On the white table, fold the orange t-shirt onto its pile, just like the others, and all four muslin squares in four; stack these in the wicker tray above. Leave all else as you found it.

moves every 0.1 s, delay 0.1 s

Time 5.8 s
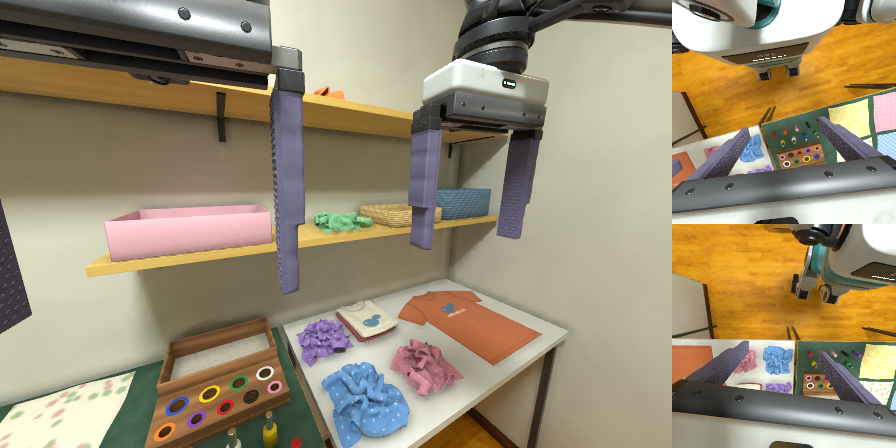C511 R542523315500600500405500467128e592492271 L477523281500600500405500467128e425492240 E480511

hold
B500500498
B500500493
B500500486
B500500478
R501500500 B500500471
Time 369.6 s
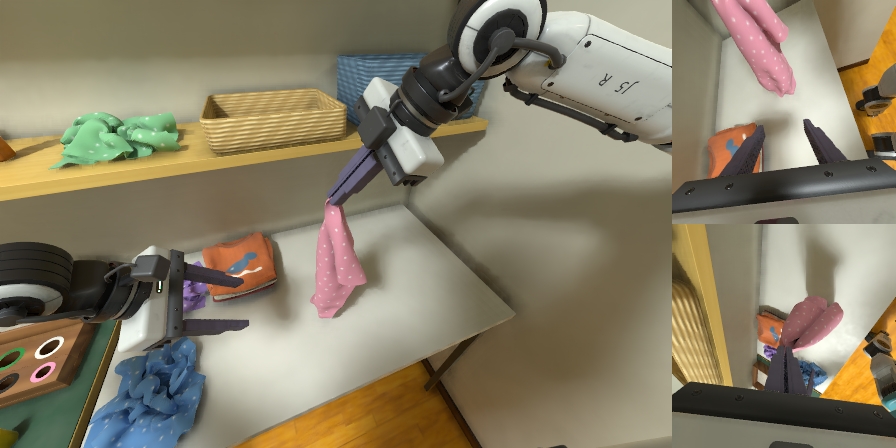C540 R500559328450582526533546418003e604526295 L455605306544581538532526409072e370530233 E488540

R488488494498501502500 L488502496
R494494497 L495501498499500500500
L499500499
R500500500
hold
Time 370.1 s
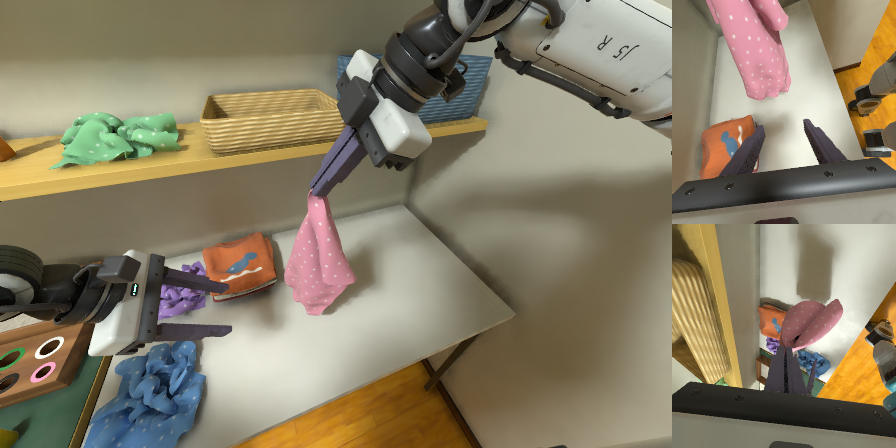C540 R495553325448582524530544416003e600523297 L449606304547581535532521408072e368533227 E488540

hold
hold
hold
hold
hold
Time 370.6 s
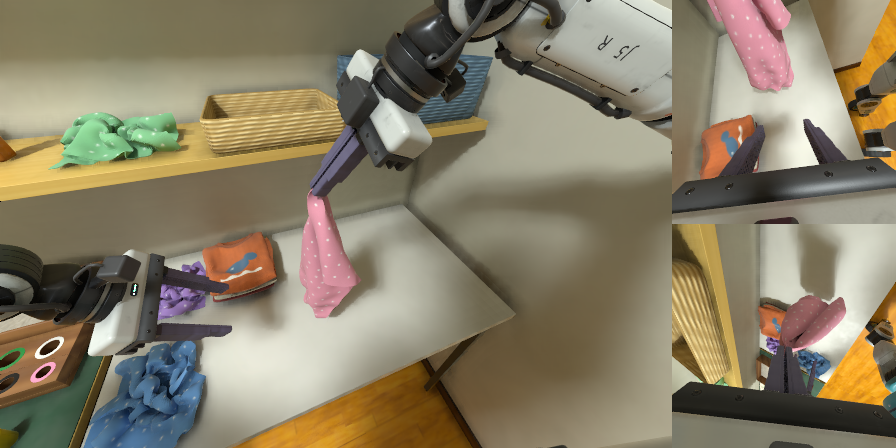C540 R495553325448582524530544416003e600523297 L449606304547581535532521408072e368533227 E488540

hold
hold
hold
hold
hold
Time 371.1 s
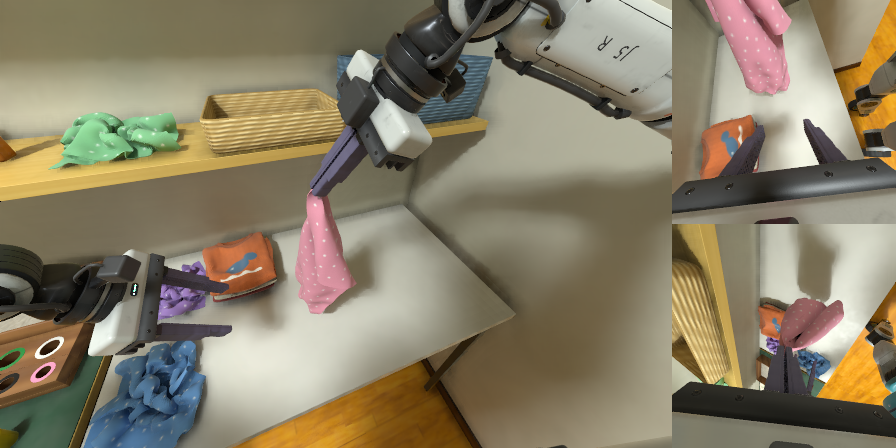C540 R495553325448582524530544416003e600523297 L449606304547581535532521408072e368533227 E488540

hold
hold
hold
hold
hold
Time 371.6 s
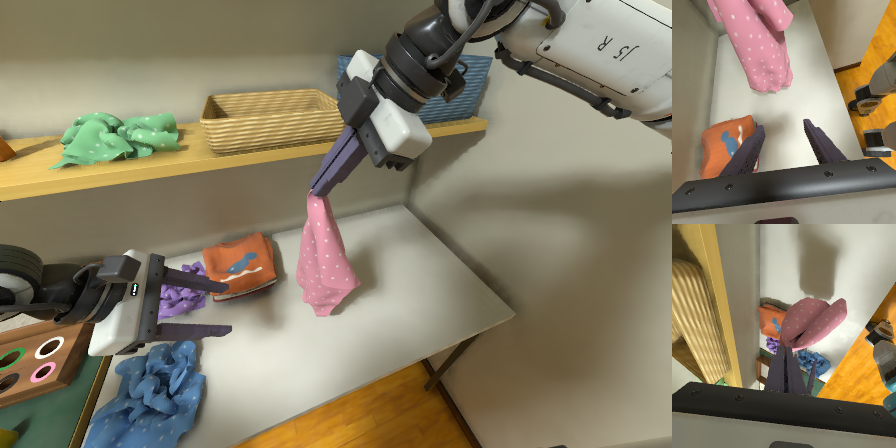C540 R495553325448582524530544416003e600523297 L449606304547581535532521408072e368533227 E488540

hold
hold
hold
hold
hold
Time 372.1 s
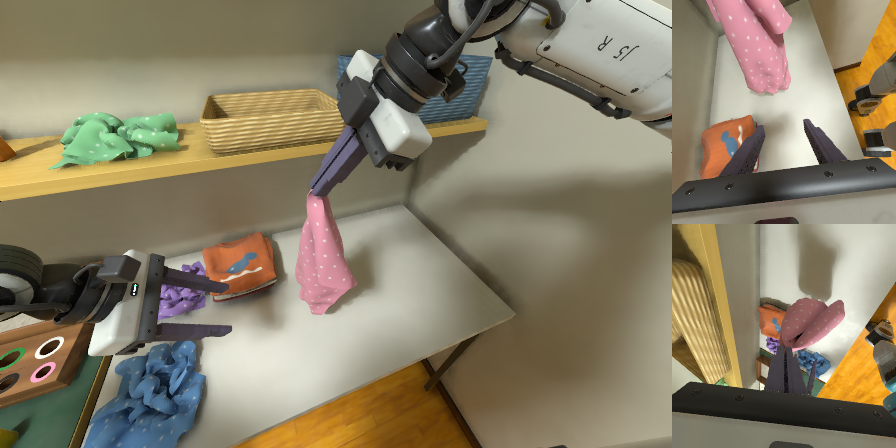C540 R495553325448582524530544416003e600523297 L449606304547581535532521408072e368533227 E488540

hold
hold
hold
hold
R500500500500501499500
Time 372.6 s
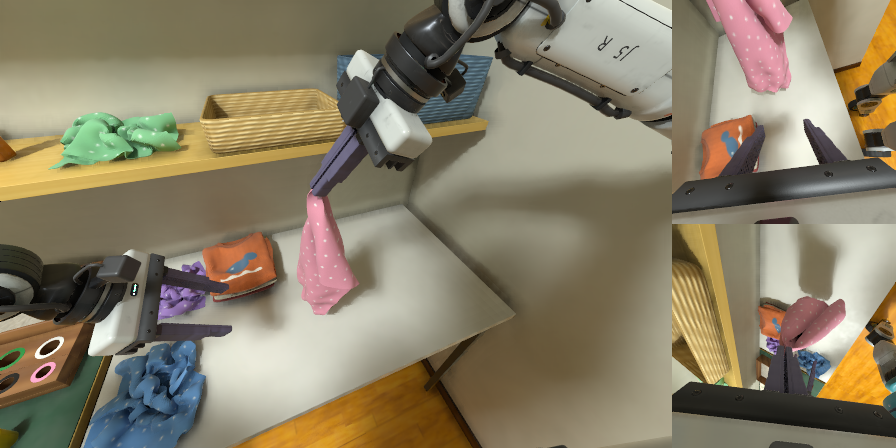C540 R495553325448582524530544416003e600523297 L449606304547581535532521408072e368533227 E488540

R502500498500502498500
R504501496500502496500
R507501494501503493500
R508501493502504491500
R508501492502504491500
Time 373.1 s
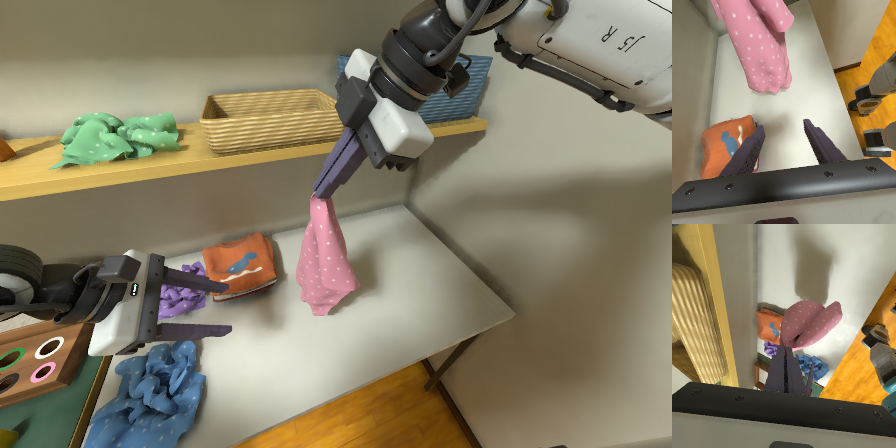C540 R497553324454585526530543415003e598520297 L449606304547581535532521408072e368533227 E488540

R509501492502504491500
R509501493501504490500
R509502493501504490500
R509501492502504491500
R509501492502504491500
